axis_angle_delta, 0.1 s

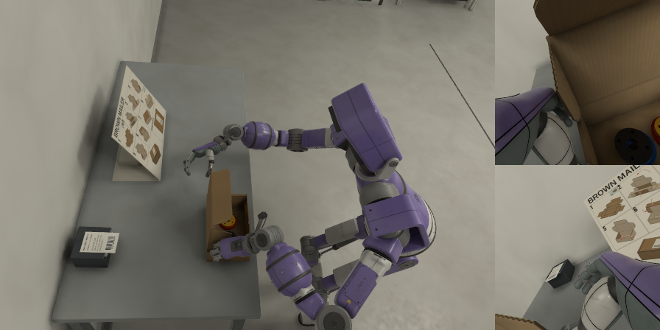R 641 -174 925, 16 93 -34, 99 -17 1, 57, tips 15 11 124, 21 83 125, 4 83 125, -13 84 122. L 529 123 875, 1 -25 -97, -100 -10 2, 67, tips 15 -6 124, 21 -88 125, 4 -88 125, -13 -88 122. Base. Camera 626 708 2054, -12 -63 -77, -99 6 11

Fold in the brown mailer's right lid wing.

right position: -2.2 0.6 -0.6; rotation: 0.04 0.12 0.99 4.0; gripper: 5.8; thumb: 0.0 -0.1 0.0; ring: 0.0 0.0 0.0
left position: -0.5 0.0 -1.7; rotation: 0.27 0.96 -0.11 2.3; gripper: 7.1; thumb: -0.2 0.5 0.0; index: -0.2 0.4 0.1; middle: 0.0 0.0 0.0; ring: 0.0 0.0 0.0
base: 0.0 0.0 0.0
